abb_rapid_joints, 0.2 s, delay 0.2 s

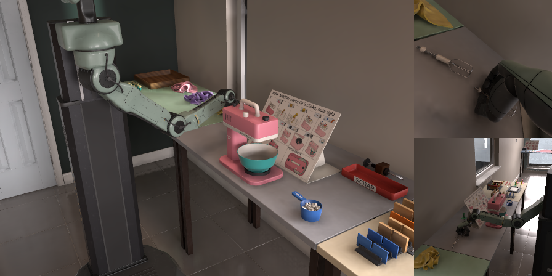R joints -104 43 62 -9 -69 14, -95 749 801, 0 0 -100, 0 100 0, 10, tips 22 36 129, 24 77 131, 8 52 90, -14 48 80. Torso joints 534. Base. Camera 1423 -300 1549, -81 44 -39, 49 87 -3
MoveAbsJ [-103.9,43.1,62.0,-8.9,-69.0,14.5], vmax, fine, tool0;
g_MoveTo 9.9;
Set_thumb [22.3,35.6,128.8];
Set_index [23.8,76.7,130.8];
Set_middle [7.7,52.5,89.6];
Set_ring [-13.6,48.4,79.8];
Set_torso [534.3];
Set_base [0.0,0.0,0.0];

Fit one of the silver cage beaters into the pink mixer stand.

MoveAbsJ [-104.0,43.1,61.9,-8.9,-68.9,14.5], vmax, fine, tool0;
g_MoveTo 2.1;
Set_thumb [22.3,40.6,128.8];
Set_index [24.3,70.6,130.9];
Set_middle [7.7,52.5,89.7];
Set_ring [-13.6,48.2,80.5];
